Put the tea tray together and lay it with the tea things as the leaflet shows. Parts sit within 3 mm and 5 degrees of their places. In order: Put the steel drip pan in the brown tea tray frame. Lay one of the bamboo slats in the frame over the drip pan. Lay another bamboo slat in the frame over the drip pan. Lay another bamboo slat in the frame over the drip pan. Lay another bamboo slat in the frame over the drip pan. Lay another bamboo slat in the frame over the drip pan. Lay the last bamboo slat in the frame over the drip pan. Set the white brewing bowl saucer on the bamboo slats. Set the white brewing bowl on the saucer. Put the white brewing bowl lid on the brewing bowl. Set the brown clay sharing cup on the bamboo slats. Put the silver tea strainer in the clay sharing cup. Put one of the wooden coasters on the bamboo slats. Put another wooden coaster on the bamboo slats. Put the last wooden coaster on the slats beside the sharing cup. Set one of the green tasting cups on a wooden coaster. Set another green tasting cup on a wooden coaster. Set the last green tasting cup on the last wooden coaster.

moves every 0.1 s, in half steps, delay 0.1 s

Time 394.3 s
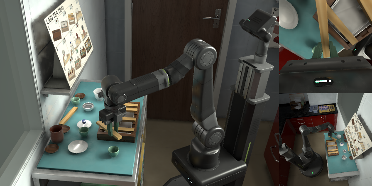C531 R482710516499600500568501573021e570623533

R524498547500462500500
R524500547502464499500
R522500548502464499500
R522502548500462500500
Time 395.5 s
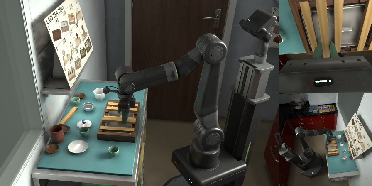C531 R493713539500600500510500600021e580621540

R500508500501500502500
R498516501
R498516501
R500512500
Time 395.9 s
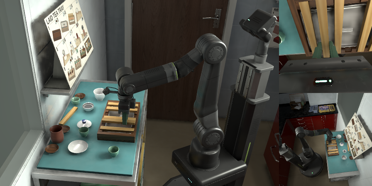C531 R493715539499600500510500600021e578621539

R502512499
R502512499
R500510500
R500506500
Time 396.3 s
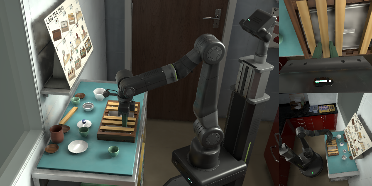C531 R493718539499600500510500600021e577621539

hold
R502502499
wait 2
R502502499500500500514
R502502499500500500509
hold
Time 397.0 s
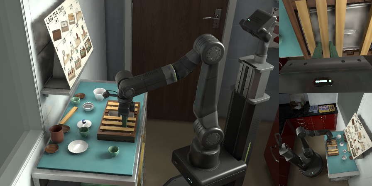C531 R493718539499600500510500600021e577621539

hold
hold
hold
hold
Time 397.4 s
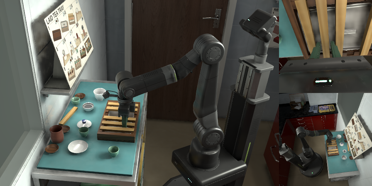C531 R493719539499600500510500600030e577621539

hold
R500486500
R497472503501498502500
R480460518497492505500
R458458537496484509540
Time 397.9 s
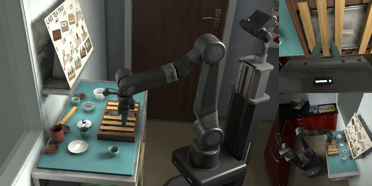C531 R491713540498600499507501600030e578621540

R435470556495478512540
R423484565496476514540
R416494571496476516540
R416496571496476516500
